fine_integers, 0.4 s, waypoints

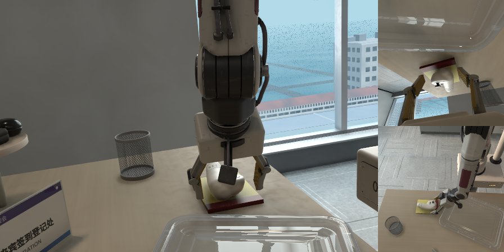R 295 -266 38, -11 -56 -82, 99 -14 -4, 98. Camera 469 354 325, -17 -95 -25, -97 20 -10
29550,-26639,3786,20242,17830,-6717,9804

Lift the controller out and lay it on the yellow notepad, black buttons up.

29983,-24680,7861,20142,17813,-6800,9803
